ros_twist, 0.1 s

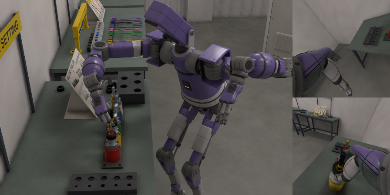R 540 -76 160, -28 29 -92, 72 69 0, 43, tips 16 17 124, 24 74 125, 6 74 125, -10 43 56. L 335 429 322, 0 0 -100, -99 -17 0, 96, tips 15 12 123, 21 -106 124, 4 -106 125, -13 -107 122. Base. Camera 1569 1148 1217, -62 -60 -50, -69 73 -1

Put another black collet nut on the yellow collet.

right_twist: {linear: {x: 0.001, y: -0.003, z: -0.002}, angular: {x: 0.00, y: 0.00, z: -1.06}}
right_gripper: {position: 0.028}
right_thumb: {thumb_x: 0.000, thumb_y: 0.000, thumb_z: 0.000}
right_index: {index_x: 0.000, index_y: 0.000, index_z: 0.000}
right_middle: {middle_x: 0.000, middle_y: 0.000, middle_z: 0.000}
right_ring: {ring_x: 0.000, ring_y: 0.000, ring_z: 0.000}
left_twist: {linear: {x: 0.000, y: 0.000, z: 0.000}, angular: {x: 0.00, y: 0.00, z: 0.00}}
left_gripper: {position: 0.096}
left_thumb: {thumb_x: 0.000, thumb_y: 0.000, thumb_z: 0.000}
left_index: {index_x: 0.000, index_y: 0.000, index_z: 0.000}
left_middle: {middle_x: 0.000, middle_y: 0.000, middle_z: 0.000}
left_ring: {ring_x: 0.000, ring_y: 0.000, ring_z: 0.000}
cmd_vel: {linear: {x: 0.000, y: 0.000}, angular: {z: 0.00}}
